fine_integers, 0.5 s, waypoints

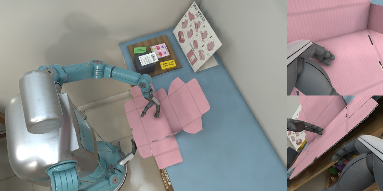R 295 -46 -19, 14 99 -5, 97 -14 -17, 66, tips 15 8 125, 21 88 126, 4 91 125. L 481 38 57, -54 -59 -60, -76 4 65, 96, tips 15 12 123, 21 -105 124, 3 -103 126. Base. Camera 329 -442 1354, 11 43 -90, 94 -33 -4
29486,-4636,-1897,-14160,-10323,-11624,6642,1530,773,12535,2101,8763,12644,423,9067,12542,48059,3752,5667,17154,-13946,-621,9600,1537,1188,12278,2099,-10541,12402,332,-10303,12557,0,0,0

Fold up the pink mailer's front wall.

29443,-4717,-1980,-14174,-10335,-11592,7837,1518,-28,12443,2099,9320,12585,422,9306,12539,47571,3781,4835,17071,-13762,-957,9585,1526,1110,12301,2093,-10548,12399,-87,-11992,12262,3,-55,-1
